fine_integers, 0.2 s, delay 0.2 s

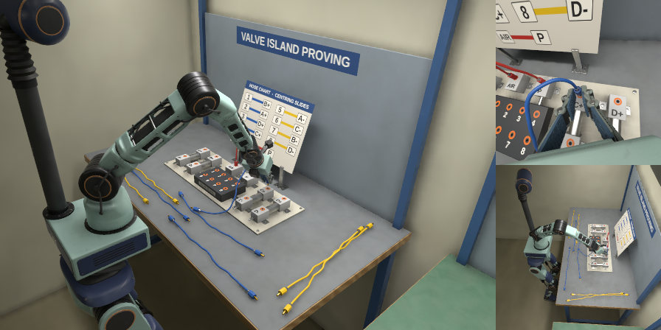R 658 0 102, 58 26 -77, 42 -91 0, 15. Base. Camera -257 -981 899, 56 67 -48, 77 -63 2
65810,40,10200,-27673,-6098,-9881,1544,0,0,0

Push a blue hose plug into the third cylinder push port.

65713,23,9603,-27648,-6103,-10012,0,-4,1,0
